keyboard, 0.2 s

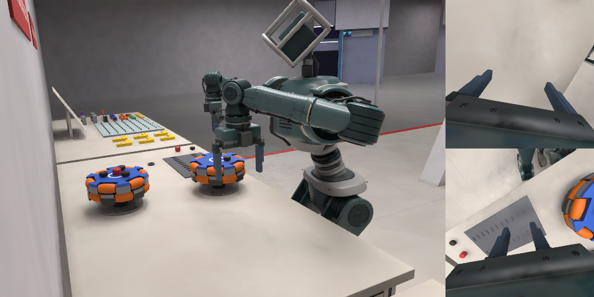R -43 313 1504, 1 100 -1, 16 -1 -99, 42. L 32 306 918, 0 100 1, 90 0 44, 110. Base. Camera 480, -1 26 97, 100 4 0

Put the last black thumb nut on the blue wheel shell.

R> a17 f13 w39 q15
